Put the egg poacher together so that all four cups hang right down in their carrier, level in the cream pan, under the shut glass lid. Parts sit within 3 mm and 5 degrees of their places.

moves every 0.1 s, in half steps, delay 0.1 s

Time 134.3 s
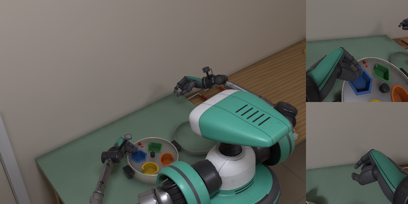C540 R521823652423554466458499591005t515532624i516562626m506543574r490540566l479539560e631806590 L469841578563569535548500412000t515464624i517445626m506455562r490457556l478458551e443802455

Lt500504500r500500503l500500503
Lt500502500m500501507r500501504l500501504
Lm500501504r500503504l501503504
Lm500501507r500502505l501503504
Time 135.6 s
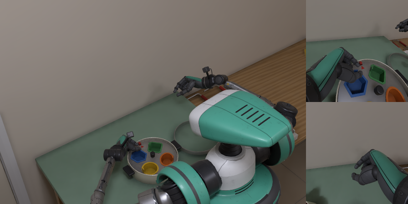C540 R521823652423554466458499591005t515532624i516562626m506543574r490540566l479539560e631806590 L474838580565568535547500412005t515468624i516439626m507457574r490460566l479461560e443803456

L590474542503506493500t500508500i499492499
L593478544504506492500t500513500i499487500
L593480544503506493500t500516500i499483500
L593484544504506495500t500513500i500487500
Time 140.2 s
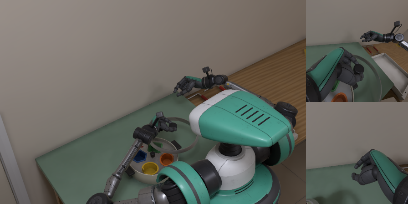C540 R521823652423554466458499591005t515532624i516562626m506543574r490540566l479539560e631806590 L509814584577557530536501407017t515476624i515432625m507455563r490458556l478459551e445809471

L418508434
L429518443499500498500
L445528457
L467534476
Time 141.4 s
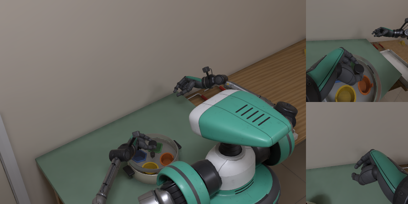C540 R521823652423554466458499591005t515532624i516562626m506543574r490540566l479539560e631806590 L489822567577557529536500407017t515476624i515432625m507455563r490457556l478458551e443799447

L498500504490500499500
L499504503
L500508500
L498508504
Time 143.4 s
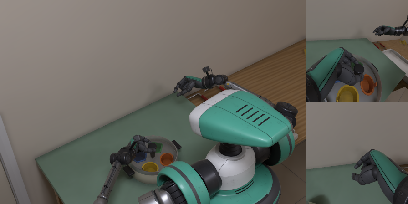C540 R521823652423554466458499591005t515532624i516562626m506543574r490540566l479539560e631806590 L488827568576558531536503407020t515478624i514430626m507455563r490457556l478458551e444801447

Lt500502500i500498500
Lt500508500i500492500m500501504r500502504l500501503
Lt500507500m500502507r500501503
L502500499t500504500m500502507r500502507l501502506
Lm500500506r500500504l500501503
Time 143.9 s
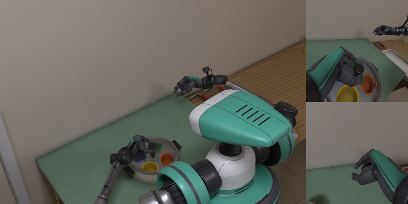C540 R521823652423554466458499591005t515532624i516562626m506543574r490540566l479539560e631806590 L488827568575558531536503407030t515484624i514423626m507456567r490458559l478459553e444801447

Lm500500505r500500504l500500503
Lr500500502l500500502
Lr500500502
hold
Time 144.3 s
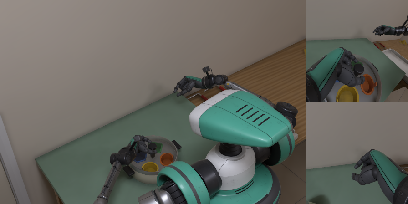C540 R521823652423554466458499591005t515532624i516562626m506543574r490540566l479539560e631806590 L488827568576558531536503407031t515485624i514421626m507457574r490459564l478460558e444801447

Lr500501501l501500501
Lr500501501
hold
L494492499r500500501l500501501
L483480497
L465464494
L447452496
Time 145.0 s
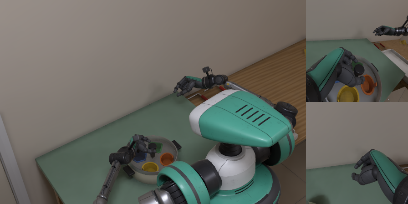C540 R521823652423554466458499591005t515532624i516562626m506543574r490540566l479539560e631806590 L487826568575558531536503407031t515485624i514421626m507457574r490460566l478461560e444800446

L432448499
L423448503
L415450505
L413454509
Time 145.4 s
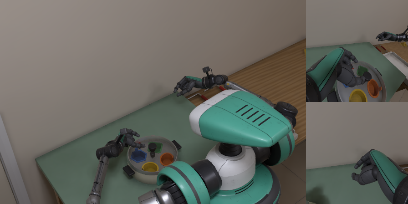C540 R521823652423554466458499591005t515532624i516562626m506543574r490540566l479539560e631806590 L472814567575558531536503407031t515485624i514421626m507457574r490460566l478461560e443796445

L413460509
L416468510
L428474507e494496523
L446484505
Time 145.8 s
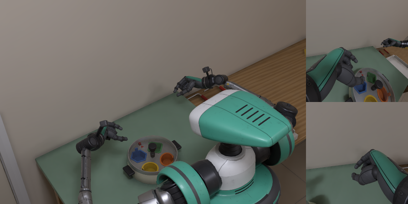C540 R521823652423554466458499591005t515532624i516562626m506543574r490540566l479539560e631806590 L456807569576558531536503407031t515485624i514421626m507457574r490460566l478461560e442797449

L468490502
L487496502
hold
L500500500
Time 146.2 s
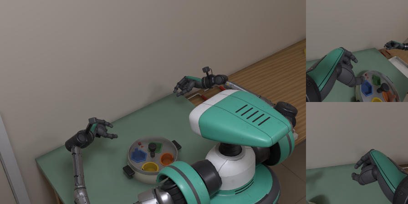C540 R521823652423554466458499591005t515532624i516562626m506543574r490540566l479539560e631806590 L448805569576558531536503407031t515485624i514421626m507457574r490460566l478461560e441796452

hold
hold
hold
hold
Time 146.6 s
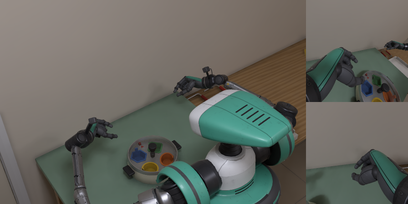C540 R521823652423554466458499591005t515532624i516562626m506543574r490540566l479539560e631806590 L448805570575558531536503407031t515485624i514421626m507457574r490460566l478461560e441796452

hold
hold
hold
hold
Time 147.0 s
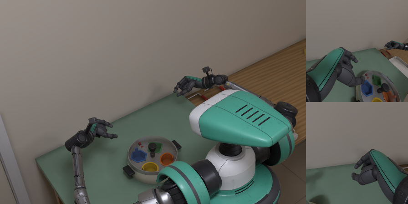C540 R521823652423554466458499591005t515532624i516562626m506543574r490540566l479539560e631806590 L448805570575558531536503407031t515485624i514421626m507457574r490460566l478461560e441796452

done
